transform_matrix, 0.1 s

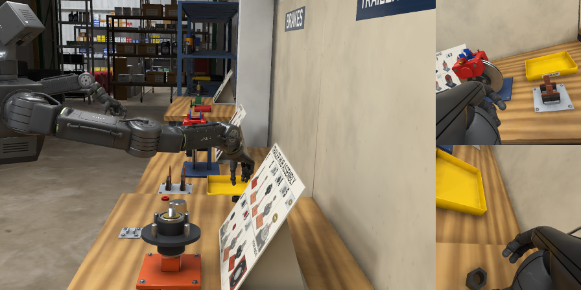R 720 -283 917, -1 0 -100, 95 30 -1, 44, tips 12 11 105, 20 68 106, 5 68 105, -9 34 55, -18 33 50. L 522 361 1041, -2 -35 -94, -100 8 -1, 37, tips 12 -5 95, 13 -73 96, 5 -36 62, -9 -34 55, -18 -33 49. Base. Camera -178 -1560 1368, 52 83 -21, 85 -53 2
right matrix: -0.298 0.955 -0.007 0.720 0.955 0.298 0.004 -0.283 0.006 -0.006 -1.000 0.917; gripper: 0.044; thumb: 0.012 0.011 0.105; index: 0.020 0.068 0.106; middle: 0.005 0.068 0.105; ring: -0.009 0.034 0.055; little: -0.018 0.033 0.050
left matrix: -0.080 -0.997 -0.022 0.522 -0.935 0.082 -0.345 0.361 0.346 -0.007 -0.938 1.041; gripper: 0.037; thumb: 0.012 -0.005 0.095; index: 0.013 -0.073 0.096; middle: 0.005 -0.036 0.062; ring: -0.009 -0.034 0.055; little: -0.018 -0.033 0.049
base: 0.000 0.000 0.000

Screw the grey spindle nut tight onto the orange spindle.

right matrix: -0.301 0.954 -0.003 0.724 0.954 0.301 0.001 -0.282 0.002 -0.003 -1.000 0.916; ring: -0.009 0.034 0.056
left matrix: -0.080 -0.997 -0.022 0.522 -0.935 0.083 -0.345 0.361 0.346 -0.007 -0.938 1.041; little: -0.018 -0.033 0.050
